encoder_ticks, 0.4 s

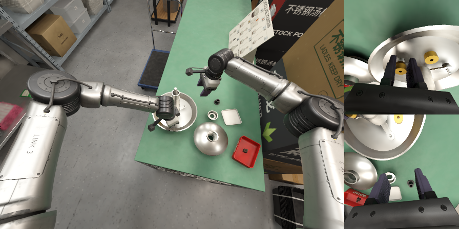R joints 81 26 -89 74 92 -78 -55, 622 -125 190, -3 18 -98, 98 20 0, 52. L joints 88 18 -119 99 77 -52 25, 484 18 91, 9 -17 -98, 87 48 0, 24. Torso joints 468. Base. Camera 222 4 716, 43 3 -90, 6 -100 0
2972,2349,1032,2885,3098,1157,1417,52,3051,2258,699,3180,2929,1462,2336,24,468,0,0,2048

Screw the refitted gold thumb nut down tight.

2972,2349,1032,2886,3097,1157,1417,52,3051,2258,699,3183,2926,1458,2347,34,468,0,0,2048
